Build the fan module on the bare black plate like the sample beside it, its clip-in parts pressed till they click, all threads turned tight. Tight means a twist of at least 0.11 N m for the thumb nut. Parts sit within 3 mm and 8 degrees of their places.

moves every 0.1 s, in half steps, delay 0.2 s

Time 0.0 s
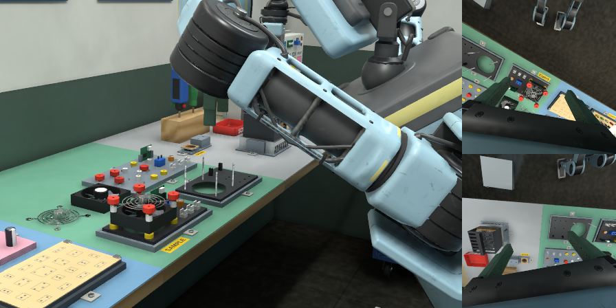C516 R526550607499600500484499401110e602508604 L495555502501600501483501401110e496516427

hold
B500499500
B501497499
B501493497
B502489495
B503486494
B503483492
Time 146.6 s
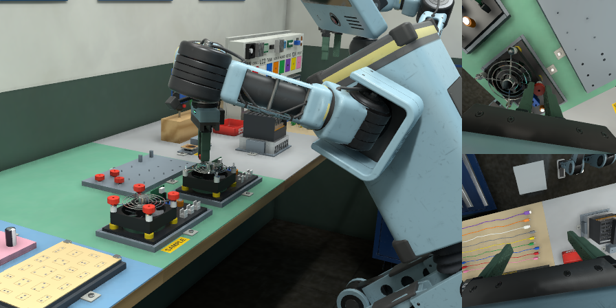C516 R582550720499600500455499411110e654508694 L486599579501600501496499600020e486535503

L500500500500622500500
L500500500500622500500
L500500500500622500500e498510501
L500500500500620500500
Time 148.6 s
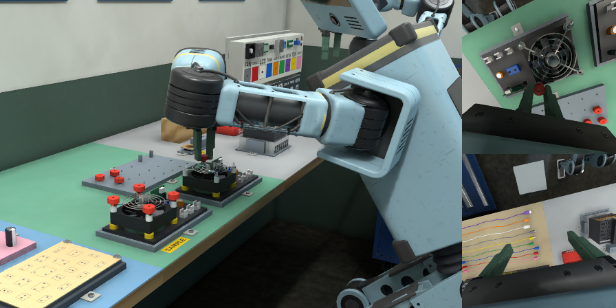C516 R582550720499600500455499411110e654508694 L486599579500600501404500471020e484546502

hold
hold
L500500500500450500510
L500500500500402500500e501490502
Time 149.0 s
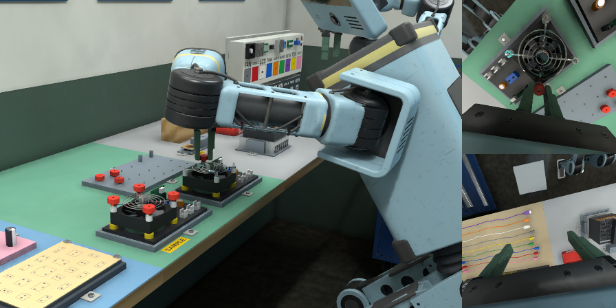C516 R582550720499600500455499411110e654508694 L486599579500600501402500482020e484546502

L500500500500382500500
L500498500500380500500
L500500500500380500500e502488500
L500500500500380500500
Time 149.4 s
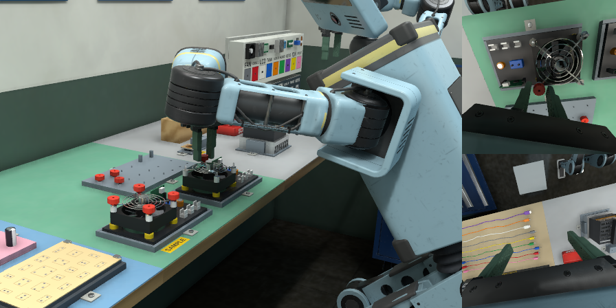C516 R582550720499600500455499411110e654508694 L486599579500600500443500418030e484545502

L500500500502380500500
L500498500502380500500e503490497
L500498500500380500500
L500500500500380500500
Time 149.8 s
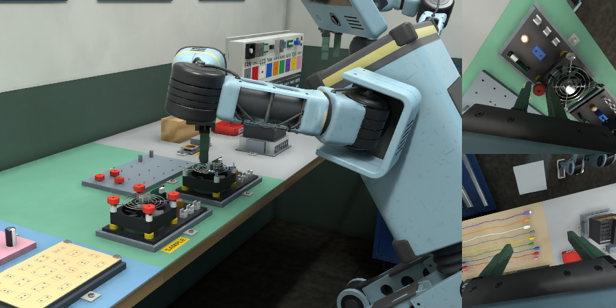C516 R582550720499600500455499411110e654509694 L486599579500600501528501404030e485543502

L500500500500380500500e502490500
L500500500500380500500
L500500500502380500500e503488497
L500502500502380500500
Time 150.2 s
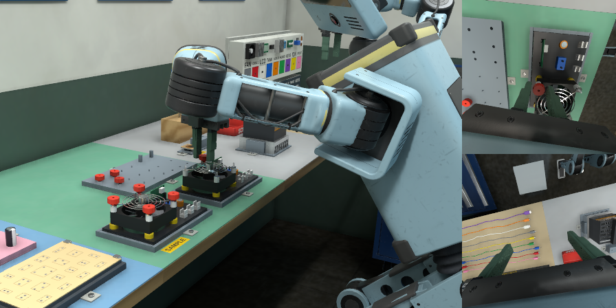C516 R582550720499600500455499411110e654508694 L486599579500600500592500461030e485541503

L498500500500382500500e504484501
L500500500500380500500
L500498500500380500500
L500500500500380500500e502490500
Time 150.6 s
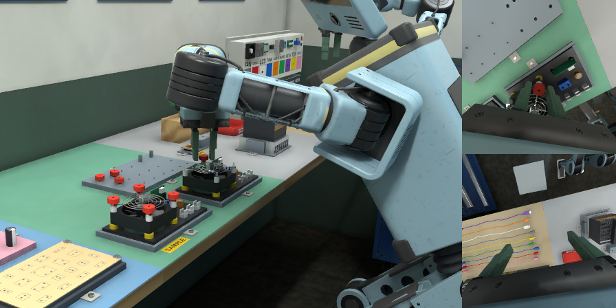C516 R582550720499600500455499411110e654509694 L486599579500600500588500547030e486538502

L500500500500380500500
L500500500500380500500e504484501
L500500500500380500500
L500500500500380500500
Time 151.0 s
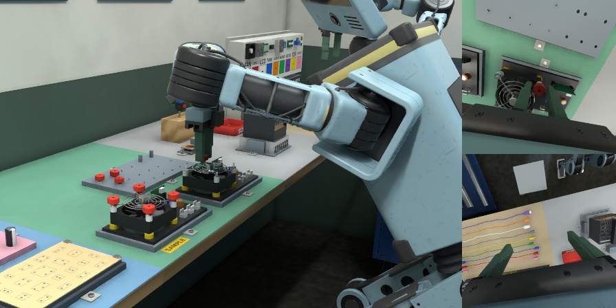C516 R582550720499600500455499411110e654508694 L486599579501600500520500598030e486536503

L500500500500380500500e504484499
L500500500500380500500
L500500500500382500500
L500500500500398500486e505482503
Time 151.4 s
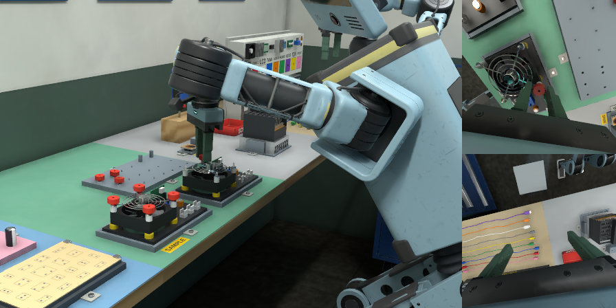C516 R582550720499600500455499411110e654508694 L486599579501600500436500577030e487533503

L500500500500478500500
L500500500500568500500
L500500500500612500500
L500500500500620500500e496514499
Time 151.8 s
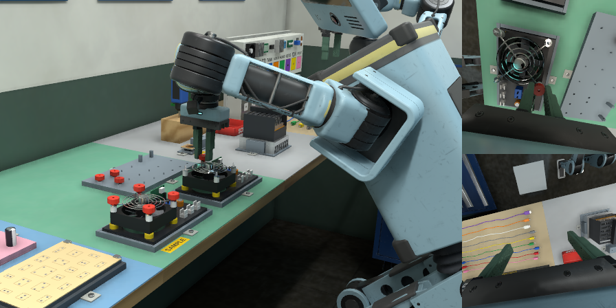C516 R582550720499600500455499411110e654508694 L486599579501600500424500565020e487532503

L500500500500622500500
L500500500500622500500
L500500498500622500500e497514495
L502500499500620500500
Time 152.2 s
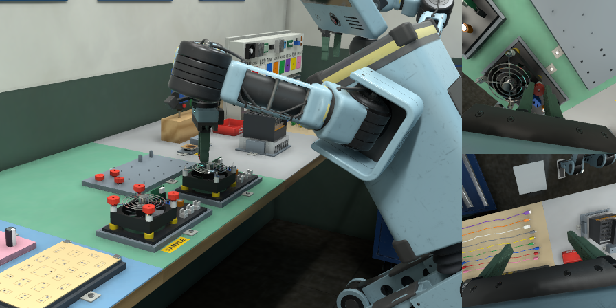C516 R582550720499600500455499411110e654508694 L486599579501600500503500600020e486536503

L502500500500620500500e498508500
L502500500500622500500
L502500500500622500500
L500500500500620500500e498510501
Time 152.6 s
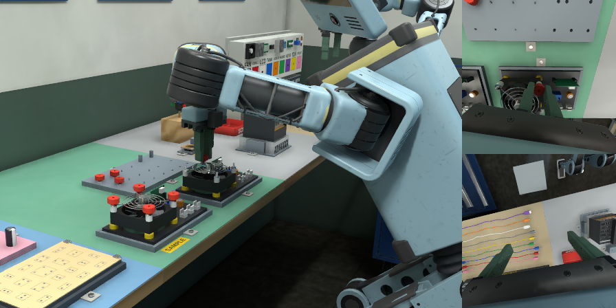C516 R582550720499600500455499411110e654508694 L486599579500600501580499561020e486538502

L500500500500620500500
L500500500500622500500
L500500500500622500500e498510500
L500498500500622500500
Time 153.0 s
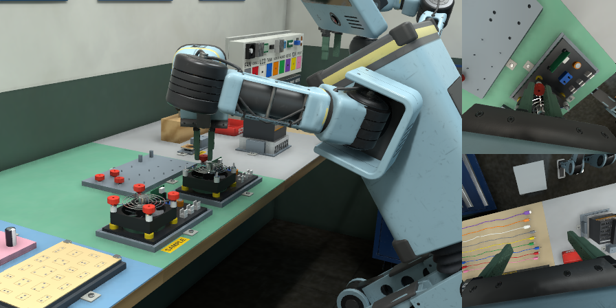C516 R582550720499600500455499411110e654508694 L486599579501600501597500476020e485541502

L500498500500622500500
L500500500500620500500e500504502
L500500500500620500500
L502498500500622500500
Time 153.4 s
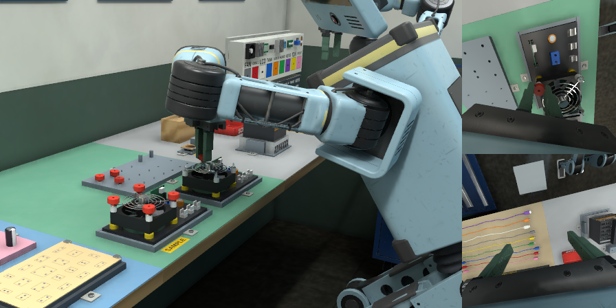C516 R582550720499600500455499411110e654509694 L486599579501600501542500409020e485543502

L502498500500622500500
L500500500500614500500e498508500
L500500500500574500500
L500500500500530500500
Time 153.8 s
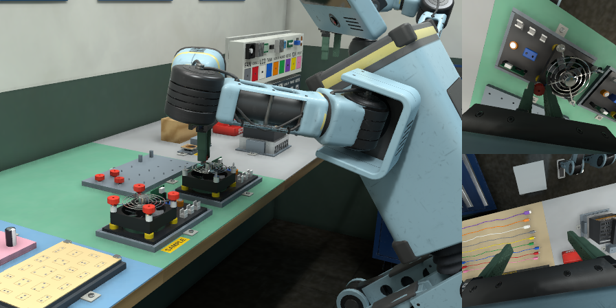C516 R582550720499600500455499411110e654508694 L486599579501600500458501409021e484545502

hold
hold
L502500500500500500510
hold
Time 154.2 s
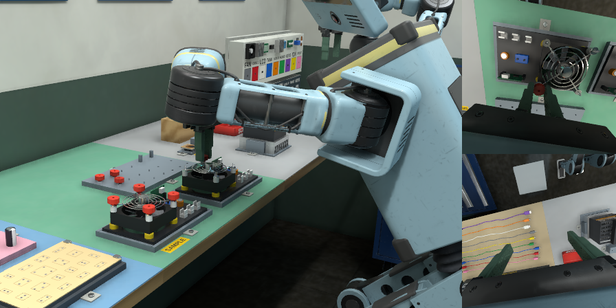C516 R582550720499600500455499411110e654508694 L486599579501600500447501415021e484545502

hold
hold
L498496500
L496482499500498500500
L490470498500488500500
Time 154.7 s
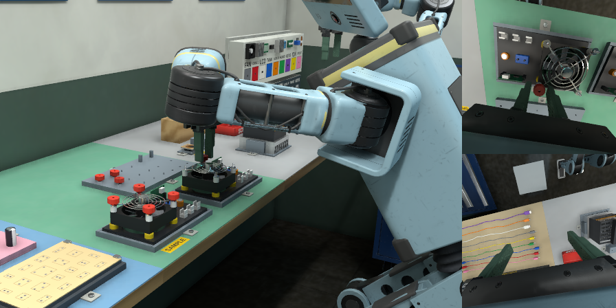C516 R582550720499600500455499411110e654508694 L486599579501600500447501415031e484545502

L468472494500452500500
L447482489500412500500e506484493
L439492487500392500500e505490489
L441496487502388500500e504492493
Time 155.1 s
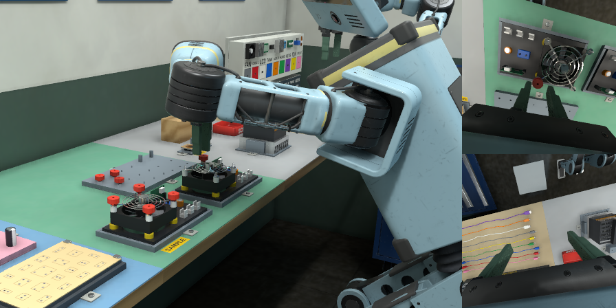C516 R582550720499600500455499411110e654508694 L482593578501600501469501405031e485542501

L445500490502388500500
L447506489500388500500
L449506489500388500500
L449508489500388502500e499498506
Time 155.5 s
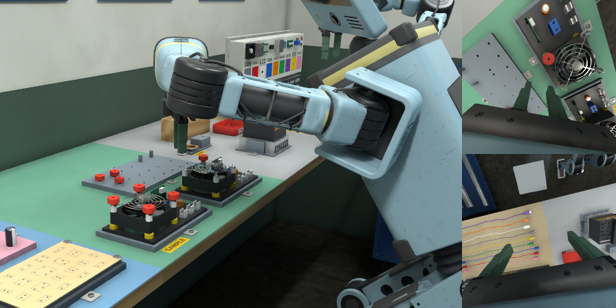C516 R582550720499600500455499411110e654508694 L469593575501600501549501413031e485542500

L451508490500388502500e501492504
L453508492500390500500e500492506
L453510490500388500500
L451510490500388500500
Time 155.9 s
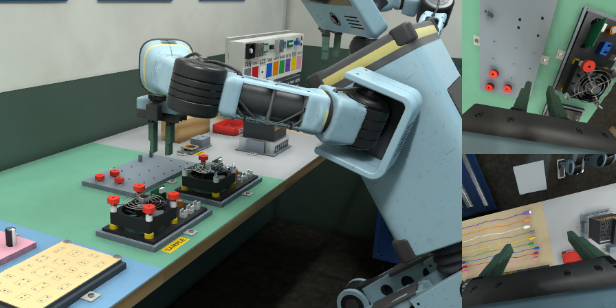C516 R582550720499600500455499411110e654509694 L459595573500600501598500478031e485541501

L449516489500388500500
L447516491500390500500
L447520491500390500500e495502519
L449524489500392500500e496504517
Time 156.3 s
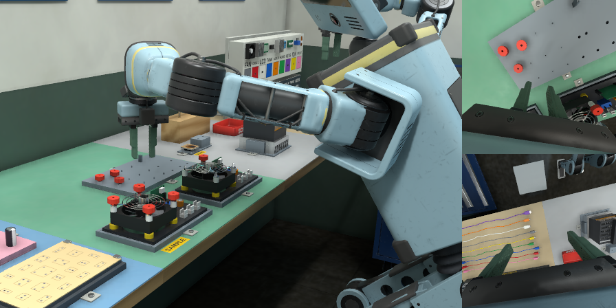C516 R582550720499600500455499411110e654509694 L448598571501600501582499557031e484542504

L459526490500412502500e497504514
L473530493500438502500
L484524496500468500500
L494518499500490500500
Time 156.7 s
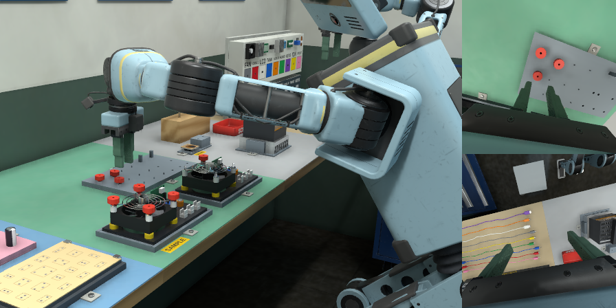C516 R582550720499600500455500411110e654508694 L438603569501600500525499597031e483543508

L498510500
L500504500
hold
hold
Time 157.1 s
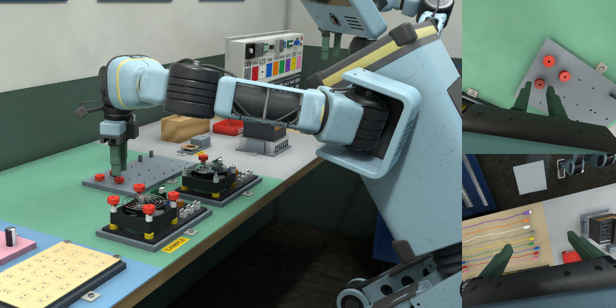C516 R582550720499600500455499411110e654508694 L437606569501600501516499599031e483545508

hold
L500508502
L500516502
L500524500
L500524500
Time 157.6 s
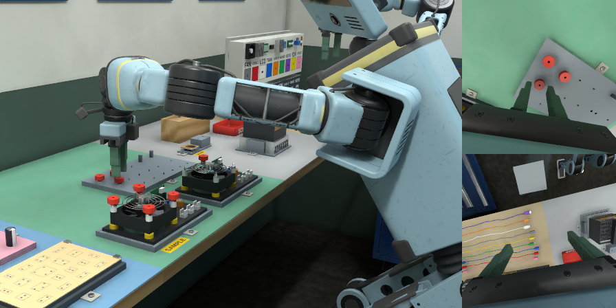C516 R582550720499600500455499411110e654508694 L437608569501600501516499599031e483545508

L502516500
L500506500500500500469
L500500500
hold
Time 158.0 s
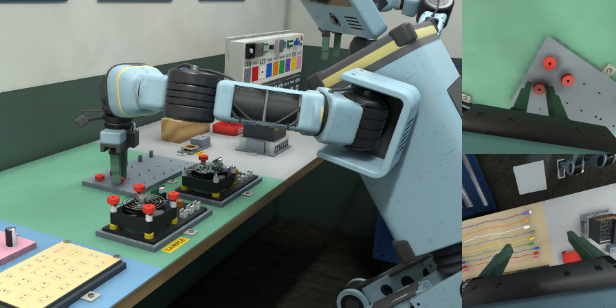C516 R582550720499600500455499411110e654508694 L437611569501600500516499599027e483547508

hold
L500498500
L502486500
L506472500500496500500
L528460495500474500500
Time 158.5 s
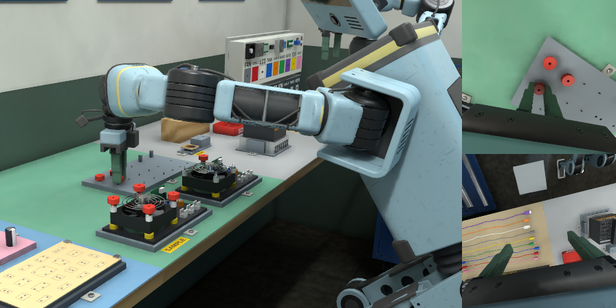C516 R582550720499600500455499411110e654508694 L437611569501600500516500599019e483546508

L552454489500448500500
L570452483500426500500
L581458481500414498500e521470450
L585464482500408498500e523472452
